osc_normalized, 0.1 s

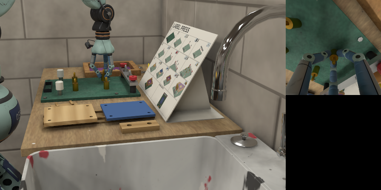R 390 182 47, -1 -2 -100, 98 18 -2, 16, tips 0 -15 146, 15 9 146, -13 8 147. Base. Camera 266 -1184 391, 20 93 -30, 98 -21 1

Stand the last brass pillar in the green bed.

[0.000, 0.000, -0.014, 0.000, 0.000, 0.000, 0.98, 0.000, 0.000, 0.000, 0.000, 0.000, 0.000, 0.000, 0.000, 0.000, 0.000, 0.000, 0.000]
